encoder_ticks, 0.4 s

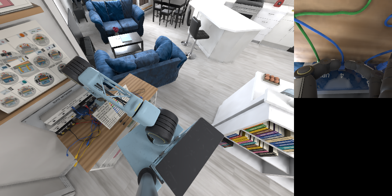R joints -21 67 -10 98 -41 -18 -44, 796 196 878, 42 19 -89, -30 95 6, 8, tips 0 -17 158, 30 124 158, 0 13 160, -30 124 158. Torso joints 760. Base. Camera -8 158 1898, 41 -35 -84, -65 -76 0
1804,2816,1929,3166,1579,1848,1544,8,0,-17,158,30,124,158,0,13,160,-30,124,158,760,0,0,2048

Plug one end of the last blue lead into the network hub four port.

1814,2819,1941,3152,1567,1861,1550,0,0,-9,154,30,127,154,0,0,153,-30,128,154,760,0,0,2048
